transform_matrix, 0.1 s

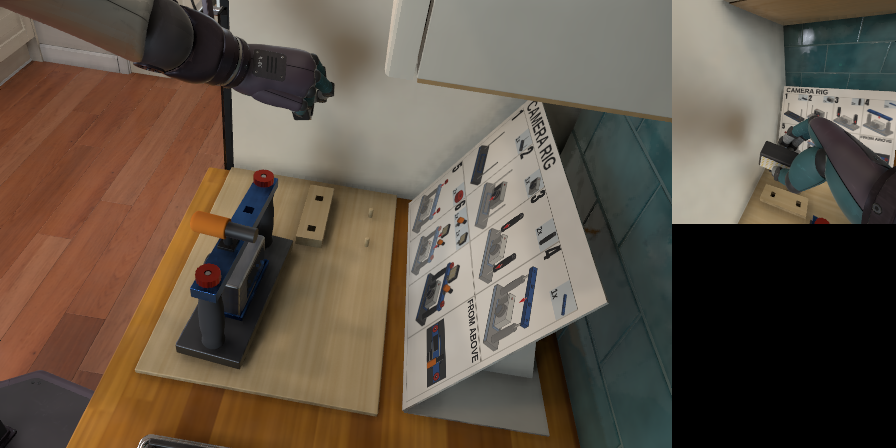R 519 373 265, -1 68 -73, 96 20 17, 18, tips 15 29 124, 24 62 126, 5 63 125, -10 43 56, -22 42 51. Camera 753 -267 643, -18 72 -68, 94 33 10
matrix: -0.265 0.964 -0.010 0.519 0.706 0.201 0.679 0.373 0.657 0.173 -0.734 0.265; gripper: 0.018; thumb: 0.015 0.029 0.124; index: 0.024 0.062 0.126; middle: 0.005 0.063 0.125; ring: -0.010 0.043 0.056; little: -0.022 0.042 0.051

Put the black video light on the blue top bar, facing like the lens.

matrix: -0.080 0.993 -0.082 0.526 0.717 0.114 0.688 0.305 0.693 -0.004 -0.721 0.275; gripper: 0.004; thumb: 0.019 0.058 0.113; index: 0.022 0.047 0.121; middle: 0.005 0.049 0.120; ring: -0.010 0.044 0.056; little: -0.021 0.042 0.051
